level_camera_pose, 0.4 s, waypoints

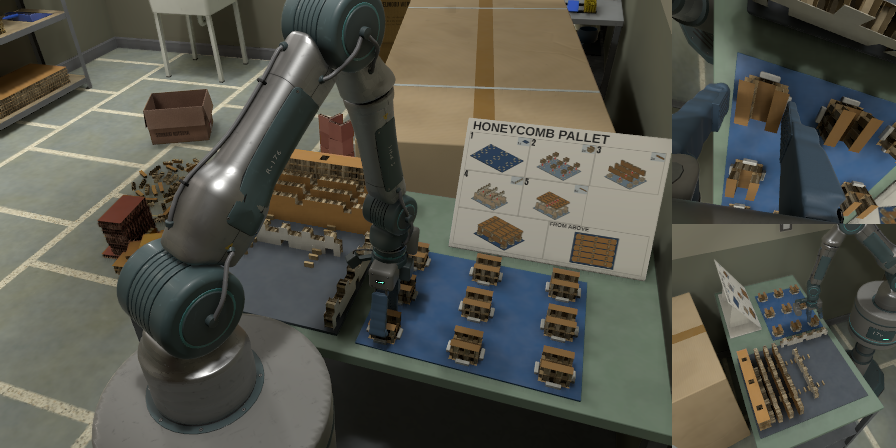R 68 829 842, 0 100 0, 37 0 93, 64. Base. Camera 872, -3 58 81, 100 5 0
R517707460500600500537500593064 B500500500

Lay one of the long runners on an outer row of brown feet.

R502677479
